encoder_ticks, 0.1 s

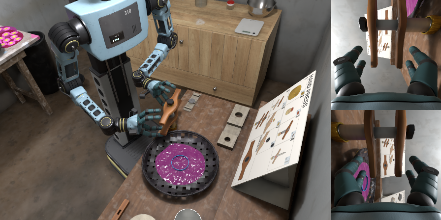R joints -24 7 1 107 104 -47 -100, 435 -109 920, 68 74 0, 0 0 100, 98, tips 19 -57 131, 19 57 131, -19 56 131, -19 -57 132. L joints -6 20 -72 105 -91 -77 96, 360 32 921, 100 7 0, 0 0 -100, 98, tips 19 57 131, 19 -57 131, -19 -57 131, -19 57 132. Torso joints 757. Base. Camera 1025 -522 1745, -55 42 -72, 67 74 -8
1779,2132,2063,3260,3232,1513,912,98,19,-57,131,19,57,131,-19,56,131,-19,-57,132,1977,2272,1234,3246,1014,1175,3135,98,19,57,131,19,-57,131,-19,-57,131,-19,57,132,757,0,0,2048

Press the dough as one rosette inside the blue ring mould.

1809,2121,2046,3242,3213,1537,922,98,19,-57,131,19,58,131,-19,57,131,-19,-57,132,1995,2296,1255,3252,1041,1207,3145,98,19,57,131,19,-58,131,-19,-57,131,-19,56,131,757,0,0,2048
